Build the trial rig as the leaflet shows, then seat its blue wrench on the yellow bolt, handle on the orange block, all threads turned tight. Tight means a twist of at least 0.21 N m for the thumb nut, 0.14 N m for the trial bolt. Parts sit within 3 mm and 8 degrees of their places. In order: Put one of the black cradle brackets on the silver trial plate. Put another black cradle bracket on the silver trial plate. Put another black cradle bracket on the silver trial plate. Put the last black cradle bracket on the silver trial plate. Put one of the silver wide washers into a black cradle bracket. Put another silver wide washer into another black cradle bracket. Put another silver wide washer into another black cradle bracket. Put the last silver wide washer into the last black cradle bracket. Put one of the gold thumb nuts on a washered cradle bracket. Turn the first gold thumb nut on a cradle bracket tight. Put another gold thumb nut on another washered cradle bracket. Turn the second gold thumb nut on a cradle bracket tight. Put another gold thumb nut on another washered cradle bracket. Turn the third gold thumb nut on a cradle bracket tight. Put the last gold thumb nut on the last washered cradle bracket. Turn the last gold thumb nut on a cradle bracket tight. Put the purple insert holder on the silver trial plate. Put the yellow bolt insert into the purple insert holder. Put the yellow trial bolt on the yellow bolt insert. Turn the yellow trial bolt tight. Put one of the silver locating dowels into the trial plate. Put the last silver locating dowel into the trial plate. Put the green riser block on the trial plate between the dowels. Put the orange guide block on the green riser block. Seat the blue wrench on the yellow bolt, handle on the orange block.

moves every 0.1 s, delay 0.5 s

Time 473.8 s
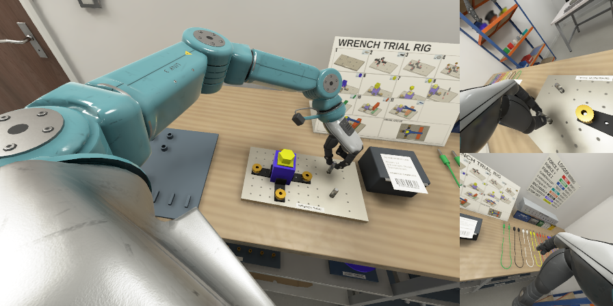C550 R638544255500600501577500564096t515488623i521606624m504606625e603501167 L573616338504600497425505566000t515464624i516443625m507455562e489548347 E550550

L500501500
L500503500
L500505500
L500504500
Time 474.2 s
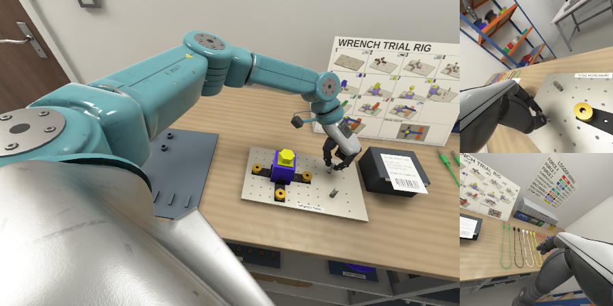C550 R638544255500600501577500564096t515488623i521606624m504606625e603501167 L573617338505600497425505566000t515464624i516443625m507455562e489549346 E550550

hold
L500501500
hold
hold
Lt501493498i501508498
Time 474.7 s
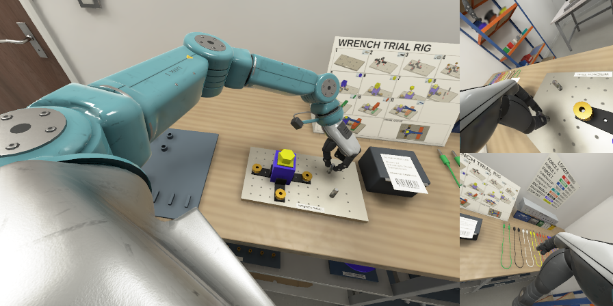C550 R638544255500600501577500564096t515488623i521606624m504606625e603501167 L573619338505600497425505566000t515464624i516443625m507455562e489550346 E550550

Lt501500500i500501500
Lt500501500i500499500
Lt500502500i500499500
Lt500502500i500498500
Lt500502500i500497500
Lt500506500i499493500m500501504
Lt500505500m500500505
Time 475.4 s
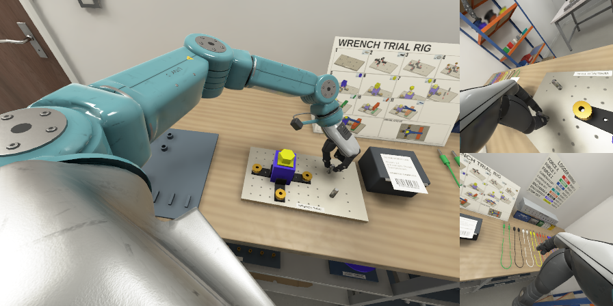C550 R638544255500600501577500564096t515488623i521606624m504606625e603501168 L574619339505600497425505566003t515466624i516442626m507455562e489550346 E550550

Lm500503506
Lm499501506
Lm499499504
Lm499499504
